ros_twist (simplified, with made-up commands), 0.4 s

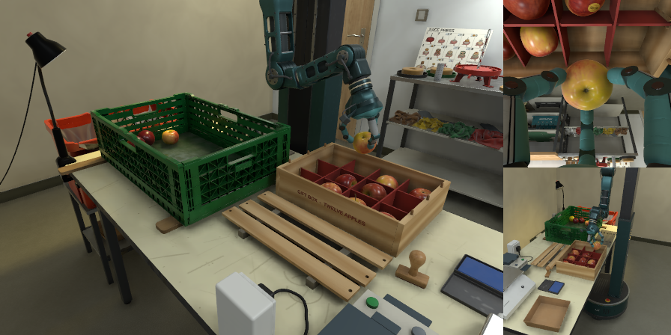R 42 349 171, -31 -1 -95, -46 -87 16, 57, tips 0 -37 152, 31 18 152, -33 19 152. Base. Camera 893 797 532, -59 -67 -45, -75 67 0

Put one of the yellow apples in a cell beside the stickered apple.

twist: {linear: {x: -0.001, y: 0.000, z: -0.031}, angular: {x: 0.01, y: 0.00, z: 0.01}}
gripper: {position: 0.042}
thumb: {thumb_x: 0.000, thumb_y: 0.000, thumb_z: 0.000}
index: {index_x: 0.000, index_y: 0.000, index_z: 0.000}
middle: {middle_x: 0.000, middle_y: 0.000, middle_z: 0.000}
cmd_vel: {linear: {x: 0.000, y: 0.000}, angular: {z: 0.000}}
